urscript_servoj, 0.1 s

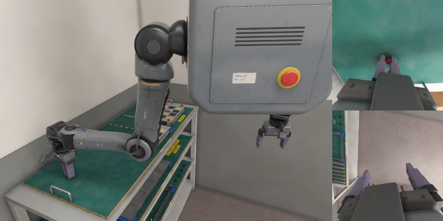R joints 74 51 -120 131 -57 -46 161, 283 -220 101, 20 0 -98, 1 -100 0, 94. L joints 2 6 79 88 -13 -94 -101, 147 659 28, 0 0 -100, -58 -81 0, 15. Torso joints 536. Base. Camera -570 177 656, 91 7 -41, 6 -100 -3
servoj([1.2874, 0.8855, -2.0924, 2.2815, -0.9989, -0.7955, 2.8026]) # right
rq_move(0) # right
servoj([0.0366, 0.0965, 1.3716, 1.5328, -0.2309, -1.6380, -1.7606]) # left
rq_move(214) # left
set_torso([0.536])
set_base([0.000, 0.000, 0.0000])

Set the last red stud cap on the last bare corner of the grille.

servoj([0.0388, 0.0961, 1.3735, 1.5423, -0.2321, -1.6478, -1.7614]) # left
rq_move(255) # left
set_base([0.000, 0.000, -0.0002])
